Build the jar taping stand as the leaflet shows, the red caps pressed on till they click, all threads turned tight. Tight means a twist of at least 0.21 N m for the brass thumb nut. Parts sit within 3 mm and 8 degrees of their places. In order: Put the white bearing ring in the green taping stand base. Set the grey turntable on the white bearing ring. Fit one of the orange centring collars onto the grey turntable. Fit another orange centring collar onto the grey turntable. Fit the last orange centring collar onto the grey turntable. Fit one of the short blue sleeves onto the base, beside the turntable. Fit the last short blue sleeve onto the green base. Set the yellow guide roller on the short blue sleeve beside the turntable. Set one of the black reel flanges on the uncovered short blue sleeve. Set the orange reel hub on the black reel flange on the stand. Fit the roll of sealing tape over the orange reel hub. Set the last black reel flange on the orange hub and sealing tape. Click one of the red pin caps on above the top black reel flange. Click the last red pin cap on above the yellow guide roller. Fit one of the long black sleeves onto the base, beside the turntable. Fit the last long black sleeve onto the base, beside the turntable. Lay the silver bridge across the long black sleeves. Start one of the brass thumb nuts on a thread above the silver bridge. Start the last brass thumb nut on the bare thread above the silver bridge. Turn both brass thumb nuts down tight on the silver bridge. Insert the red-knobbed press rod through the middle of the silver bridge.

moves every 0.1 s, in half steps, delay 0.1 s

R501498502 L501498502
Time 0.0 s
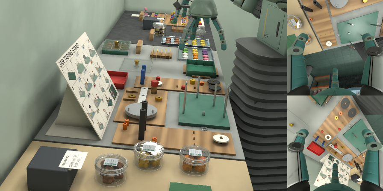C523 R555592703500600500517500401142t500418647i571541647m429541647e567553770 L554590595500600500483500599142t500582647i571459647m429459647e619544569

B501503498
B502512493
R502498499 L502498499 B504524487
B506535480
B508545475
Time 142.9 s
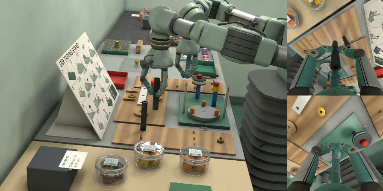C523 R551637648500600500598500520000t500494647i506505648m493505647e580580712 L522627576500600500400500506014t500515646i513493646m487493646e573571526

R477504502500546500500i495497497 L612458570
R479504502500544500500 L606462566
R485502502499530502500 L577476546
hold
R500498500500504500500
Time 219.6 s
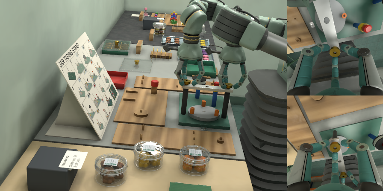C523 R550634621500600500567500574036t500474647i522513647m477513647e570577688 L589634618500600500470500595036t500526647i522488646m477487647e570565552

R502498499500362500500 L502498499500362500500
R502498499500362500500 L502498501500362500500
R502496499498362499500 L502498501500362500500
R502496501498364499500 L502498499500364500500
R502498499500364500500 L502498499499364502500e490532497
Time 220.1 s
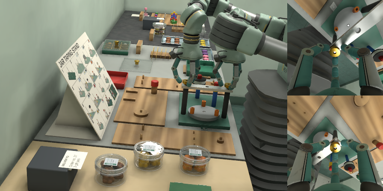C523 R550634621500600500469500595036t500474647i522513647m477513647e571572688 L589634618500600500402500522036t500526647i522488646m477487647e568569552

R502498499499364502500 L502498499500364500500
R502498499499364502500 L502498501500364500500
R502496499500364500500e501494496 L502498499500364500500
R502496501500364500500 L502498499500362500500
R502498501500370500500 L502498499499370502500
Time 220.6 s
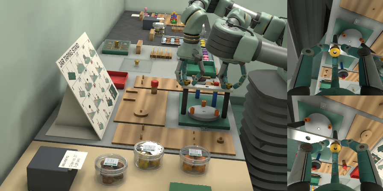C523 R550634621500600500402500522036t500474647i522513647m477513647e572568688 L589634618500600500432500427036t500526647i522488646m477487647e567576552

R502498499500410500500 L502498501500410500500
R502498499500454500500 L504498501500454500500
hold
L502498499
hold
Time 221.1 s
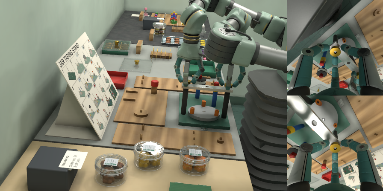C523 R550634621500600500404500472036t500474647i522513647m477513647e573567687 L589634618500600500477500403036t500526647i522488646m477487647e566580553

Rt500504500i496498500m504498500 Lt500495500i497501500m504502500
R502498499500502500500t500505500 L502498499500504500500t500494500i496502500
R502498499500504500500t500505500i495497500m505498500 Lt500494500m504502500
Rt500505500i495497500m505497500 L502498501500504500500i496502500m504503500
R502496499500510500500t500505500i498499500m505497500 L502498501500510500500t500500499i501500500m504503500
R502498501500546500500t500502499i496498498m503498498 L502498501500548500500i501500500m504503500
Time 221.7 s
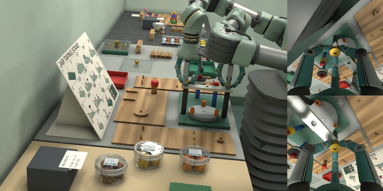C523 R550634621500600500403500474026t500480647i518511647m481511647e573567687 L589634618500600500474500403027t500521647i519489647m482490647e566580553

R502498501500590500500t500506497i491495495m509495495 L502498501500590500500t500495499i497502499m503501499
R502498499500622500500t500510494i486492492m513491492 L502498499500622500500t500490497i492505497m507503496
R502498499500634500500t500511495i486493493m513491493 L502498499500634500500t500492498m506501497
R504496499500636500500 L504496499502636501500t500492497i493505497m508502496
R504496499500638500500 L504496499502636501500i492506496m510503496
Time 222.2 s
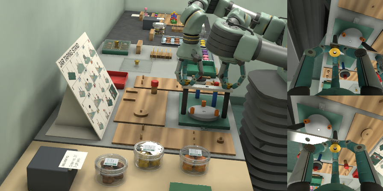C523 R550635621500600500411500546023t500481646i517510646m483511646e572569688 L589634618500600500415500447024t500520647i518489646m483491646e567575552

R502496499500638500500 L502496499500636500500t500491496i491508495m511504495
R502496499500638500500 L502498499500638500500t500490495i489508494m512505494
R502496499500636500500e492528500 L502496499500638500500t500492497i492507496m510503496
R502496499500636500500 L502496499500636500500t500491497i490508495m512504495
R502496499500636500500 L502496499500636500500t500490496i489509494m513505494
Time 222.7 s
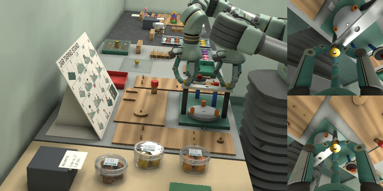C523 R550635621500600500495500600023t500481646i517510646m483511646e571572688 L589634618500600500411500546023t500519647i517489646m483491646e568569552

R502496499500638500500 L502498499500636500500t500489495i488510493m515506493
R502496499500638500500m511490493 L501498498500638500500t500491496i490509495m513504494
R502496499501638498500 L501496498502638501500t500490496i489510494m514505493
R502496499501636498500 L501496498502636501500t500490495i488511493m515505492
R502496499500636500500 L501496498502636501500
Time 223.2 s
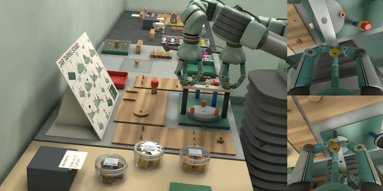C523 R550635621500600500584500554023t500480646i517510646m483510646e570578689 L589634618500600500496500600023t500519647i517489646m483491646e570564552

R502496499502636501500 L501496498499636502500m515505493
R502496499500638500500e493536496 L500496500499638502500
R502496499500638500500 L500496500500638500500
R502498499500636500500 L499496502500636500500
R502496499500636500500 L499496502500636500500
